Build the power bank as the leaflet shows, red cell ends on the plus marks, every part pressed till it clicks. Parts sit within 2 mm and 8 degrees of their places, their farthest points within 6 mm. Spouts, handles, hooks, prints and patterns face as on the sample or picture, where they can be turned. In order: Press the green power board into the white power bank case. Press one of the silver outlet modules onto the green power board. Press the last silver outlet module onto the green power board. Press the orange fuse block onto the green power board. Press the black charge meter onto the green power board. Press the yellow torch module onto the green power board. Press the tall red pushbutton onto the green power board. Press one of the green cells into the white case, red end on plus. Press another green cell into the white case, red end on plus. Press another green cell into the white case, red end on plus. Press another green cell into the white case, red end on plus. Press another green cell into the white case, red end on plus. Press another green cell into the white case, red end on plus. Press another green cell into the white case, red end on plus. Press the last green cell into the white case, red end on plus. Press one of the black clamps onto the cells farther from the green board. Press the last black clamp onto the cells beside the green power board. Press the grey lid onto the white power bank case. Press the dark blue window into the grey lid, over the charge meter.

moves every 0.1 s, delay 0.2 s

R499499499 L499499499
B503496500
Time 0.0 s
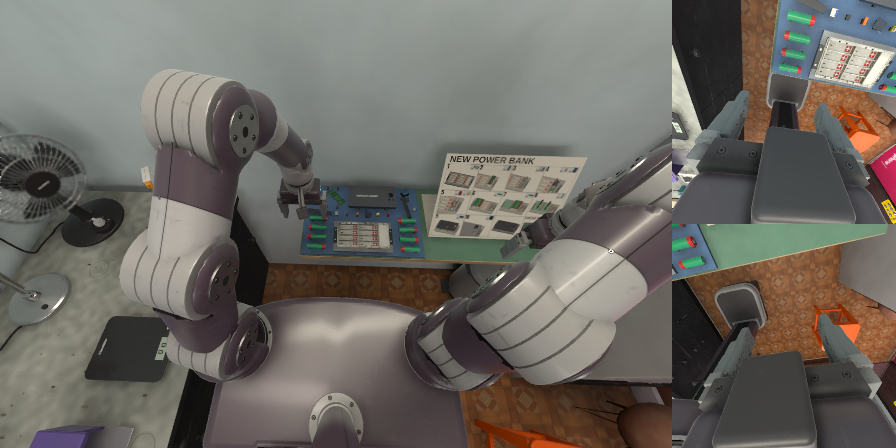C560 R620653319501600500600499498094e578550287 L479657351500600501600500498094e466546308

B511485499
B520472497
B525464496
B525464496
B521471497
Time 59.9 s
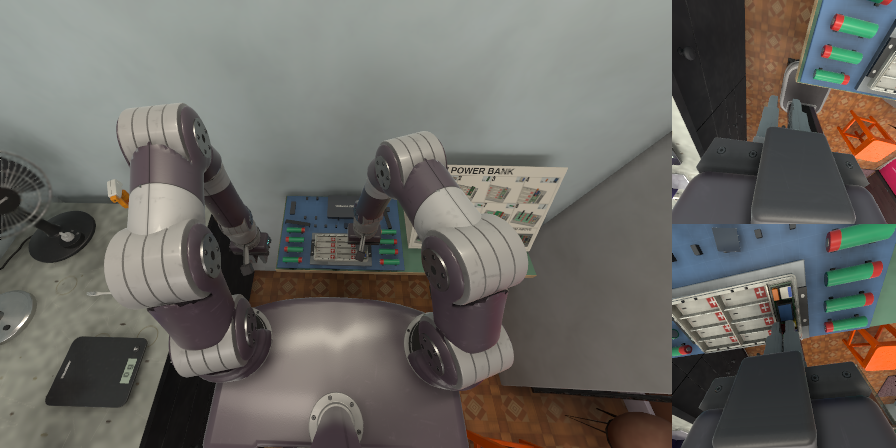C560 R521699344500600500600500498006e529576322 L442688330500600501600500499019e445562318

hold
R501499499501500500500
R501495499
R501492499
R500493500
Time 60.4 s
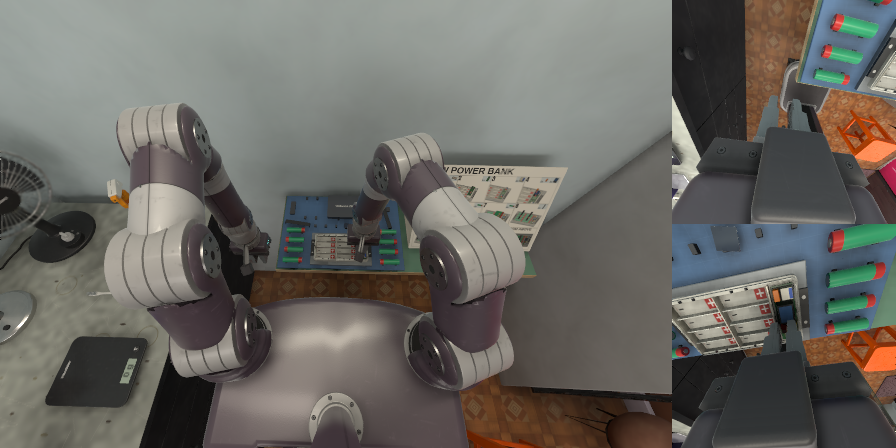C560 R521700344500600501600500499011e528577322 L442688330500600501600500499019e445562318

hold
hold
R501500499500500500489
hold
hold
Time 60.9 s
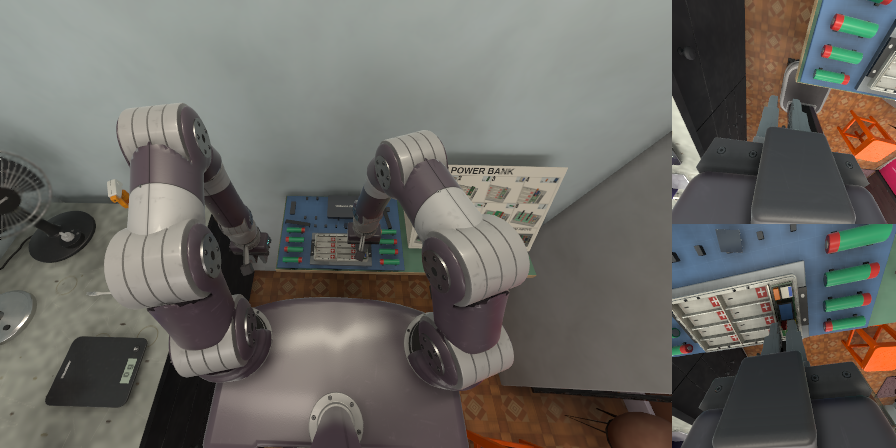C560 R521698344500600501600500499011e528575321 L442688330500600501600500499019e445562318

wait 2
R500501499
R500502499
R500504499
R501506499
R501508499
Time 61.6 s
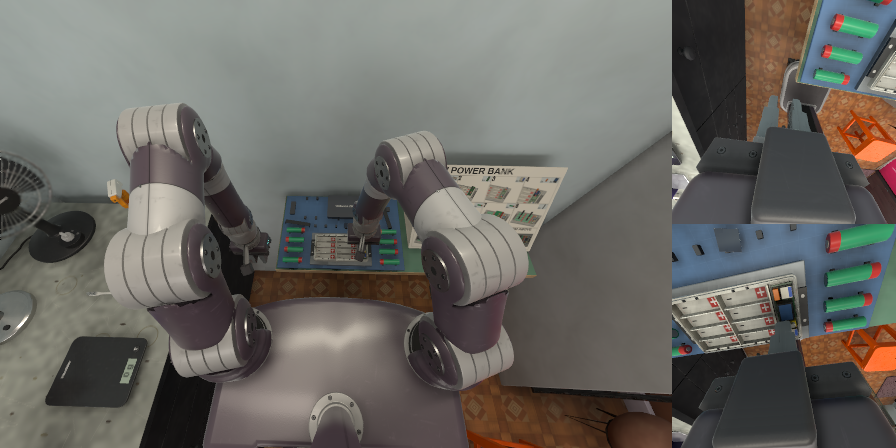C560 R521699344500600501600500499000e528576321 L442688330500600501600500499019e445562318

R501510499
R501510499
hold
R501510499499500500500
hold
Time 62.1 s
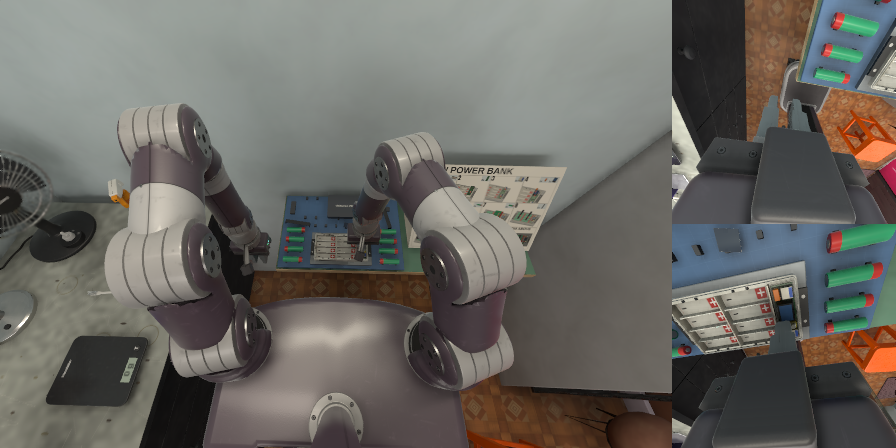C559 R521699345500600502600500499000e528577323 L442688331500600501600500499019e445562320

hold
R501505499 L504499502500500500540
R501500499 L508500503499500500540
R502496499 L518502506499500500537
R504490498 L528505509
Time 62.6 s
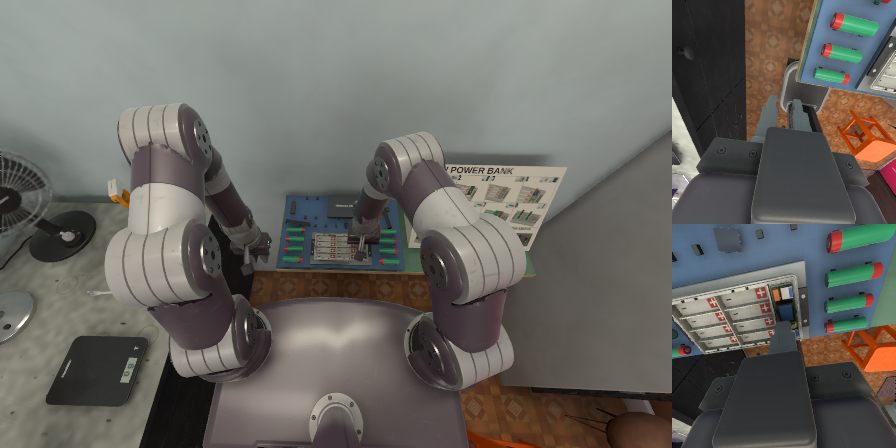C560 R521699345500600501600500499000e528577323 L443688331500600501600500499036e445562319

R512479493 L535512511
R522470487 L537519511
R536469481 L531523509
R548474476 L521522507501500500500
R554485473 L511515504
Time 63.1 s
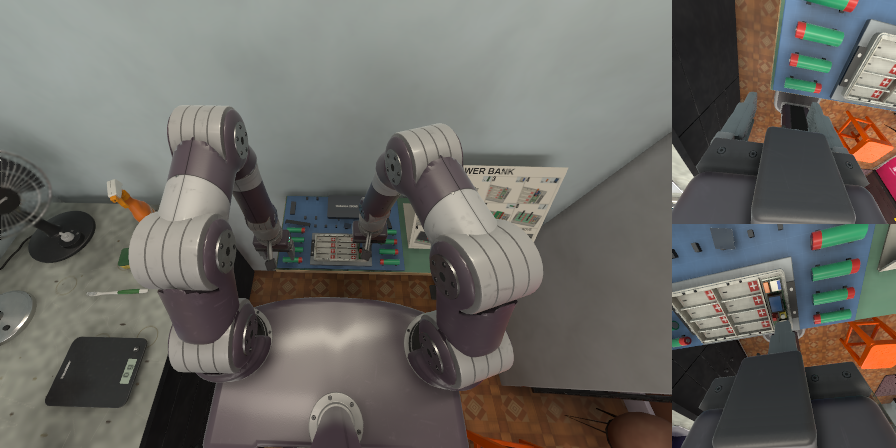C560 R526691342500600501600500499000e533568318 L458694335500600500600500499073e457568325

R555494471 L504507502
R554498472 L500502500
R551499473
R541500479 L500500500
R528500485e521499491
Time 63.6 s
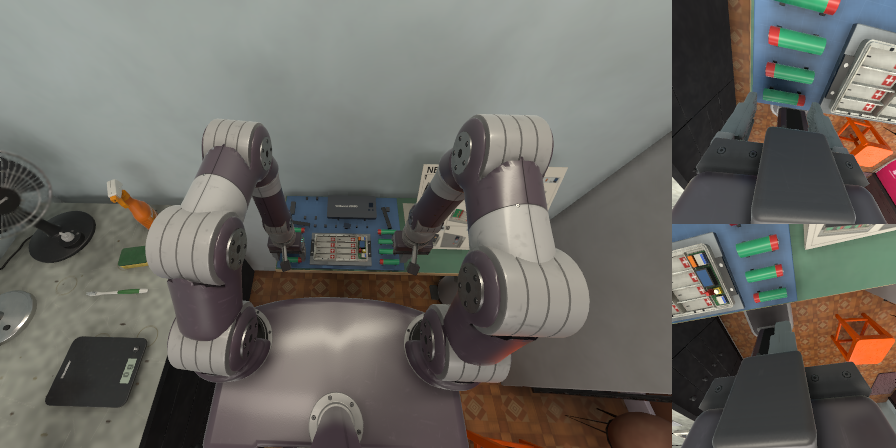C560 R554684329500600501600500499000e552559311 L463701338500600501600500499073e462575328

R515499492e511501492
R506498497e504500495
Re501500498
R500499499
hold
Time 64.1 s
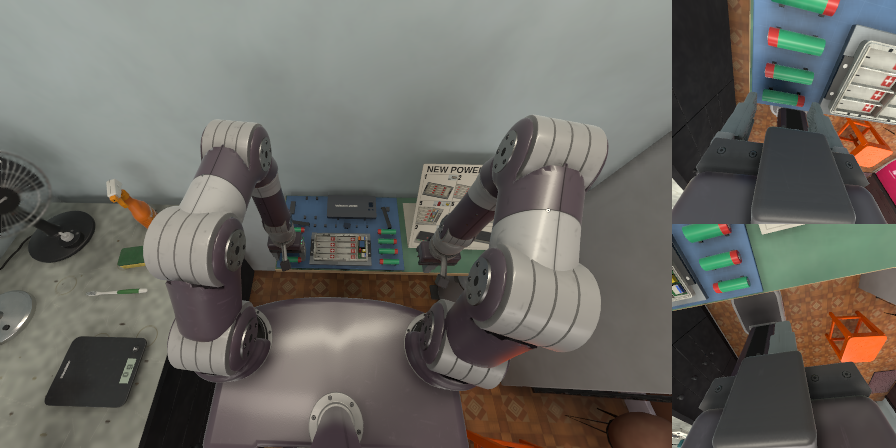C560 R567684322500600501600500499000e562558308 L463701338500600501600500499073e462575327

hold
L500502499
L500505499
L500508499
L500509499
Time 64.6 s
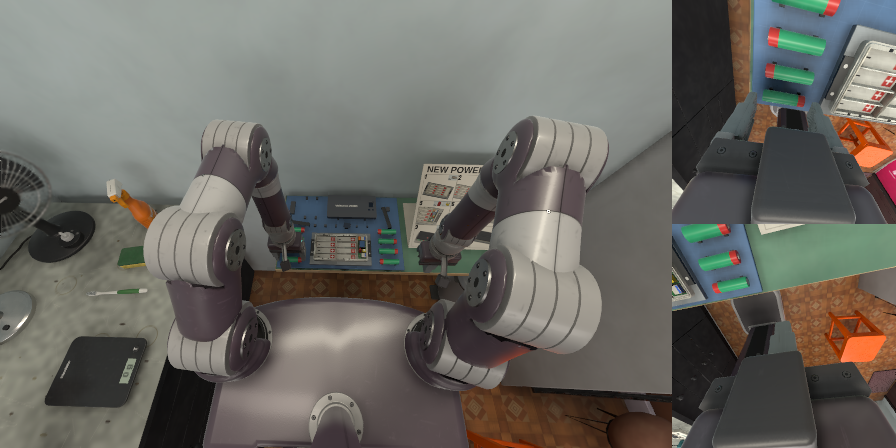C560 R567684322501600501600499499000e562558307 L463701338500600501600500499073e462575327

L500506499
L500502499
hold
hold
hold
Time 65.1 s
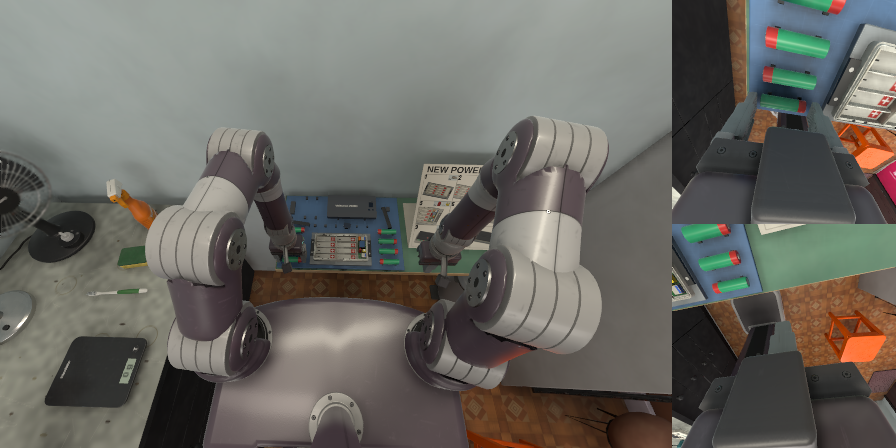C560 R567684322501600501600499499000e562558307 L463705338500600501600500499073e462579327

L499500499500500500489
hold
hold
hold
L500497499500500500490
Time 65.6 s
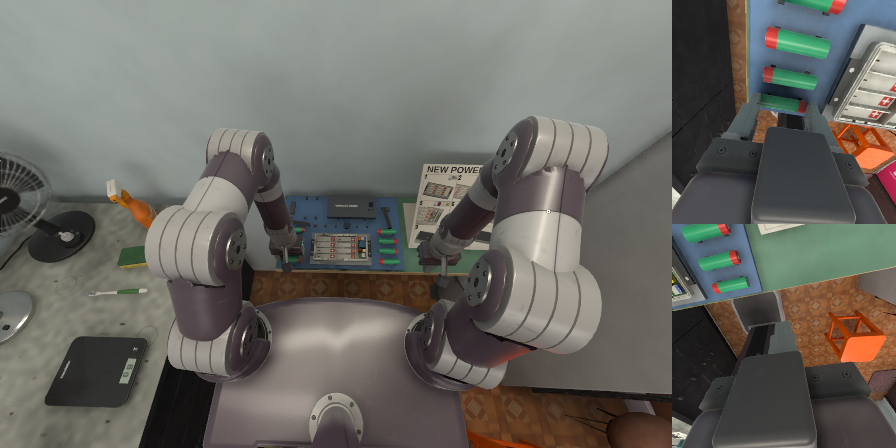C560 R567684322501600501600499499000e562558307 L463705338500600501600500499064e462579327

L500494499
L501488499
Re500500499 L503481499e504482502
L512480499
L524485501
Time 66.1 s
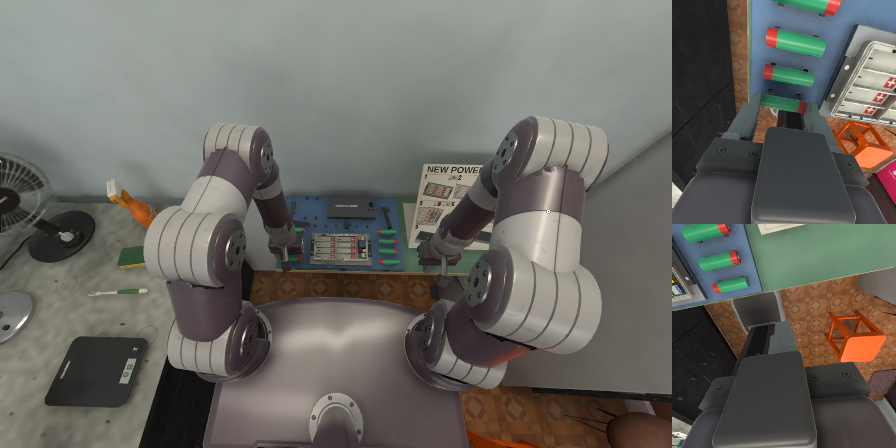C560 R567684322501600501600499499000e562559307 L464701338500600501600500499064e463575327

R500500499 L533492502
L538496503
L540497504
L534498504
L525499502
